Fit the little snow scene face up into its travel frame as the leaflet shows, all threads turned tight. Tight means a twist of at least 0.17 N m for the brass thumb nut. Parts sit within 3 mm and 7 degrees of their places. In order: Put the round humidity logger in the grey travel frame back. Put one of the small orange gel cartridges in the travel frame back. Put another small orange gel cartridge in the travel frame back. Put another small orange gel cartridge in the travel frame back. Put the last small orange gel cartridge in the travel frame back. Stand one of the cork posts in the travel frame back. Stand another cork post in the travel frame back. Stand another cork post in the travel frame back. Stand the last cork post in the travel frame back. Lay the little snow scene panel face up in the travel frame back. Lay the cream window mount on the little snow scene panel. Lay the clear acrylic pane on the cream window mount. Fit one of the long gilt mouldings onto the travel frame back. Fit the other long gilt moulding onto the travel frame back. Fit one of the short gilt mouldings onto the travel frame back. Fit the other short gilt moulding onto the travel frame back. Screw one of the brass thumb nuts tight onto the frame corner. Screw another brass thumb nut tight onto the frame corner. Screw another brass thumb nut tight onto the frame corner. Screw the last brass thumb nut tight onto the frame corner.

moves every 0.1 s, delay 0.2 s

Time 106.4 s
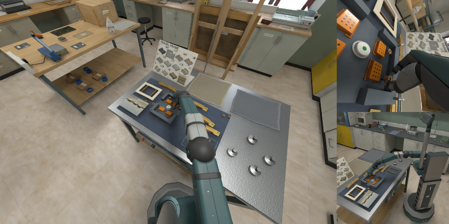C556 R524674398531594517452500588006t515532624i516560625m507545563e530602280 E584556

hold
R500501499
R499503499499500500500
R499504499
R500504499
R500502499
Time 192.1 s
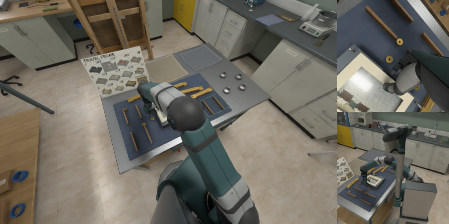C561 R481670352554580527428560465015t515526624i516569625m507543574e514566288 E544561

R511500505
R508500504
R505500503
hold
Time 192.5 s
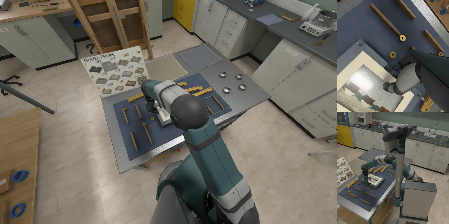C561 R486670355554580527428560465015t515526624i516569625m507543574e516565289 E544561

hold
R500501499
R498503499
R496502498
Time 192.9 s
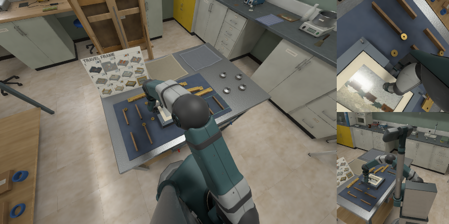C561 R486671355554580527428560465015t515526624i516569625m507543574e516565290 E544561

R495499497
R495491497
R496485497
R498488499
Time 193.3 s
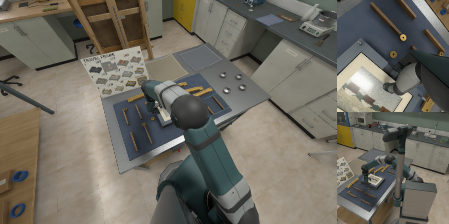C561 R484670354554580527428560465015t515526624i516569625m507543574e515565289 E544561

hold
R500500500
hold
R504500501500501500500t500499500
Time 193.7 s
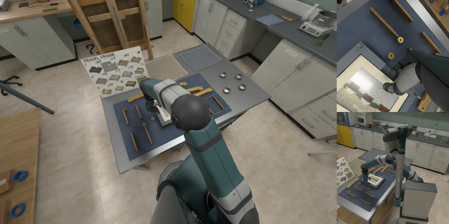C561 R484667354554580527428560465015t515526624i516569625m507543574e516564288 E544561

R522500508500510500500
R542500517500520500500
R553500521500525500500
R554499520500526500500
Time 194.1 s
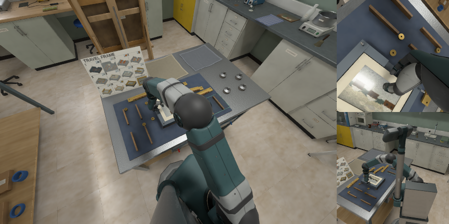C561 R493667357557580518424560476016t515525624i516569625m507543574e520563290 E544561

R554499520500526500500
R554500520500525500500
R554500521500525500500
R554500521500525500500
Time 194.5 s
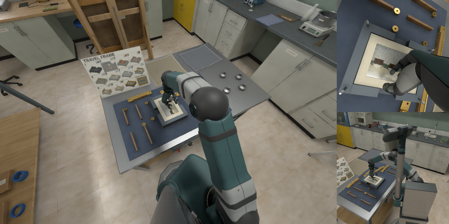C561 R519667366560580492421560510016t515525624i516569625m507543574e532564296 E544561

R554500521500525500500
R555500520500525500500
R555500520500525500500
R555500520500525500500
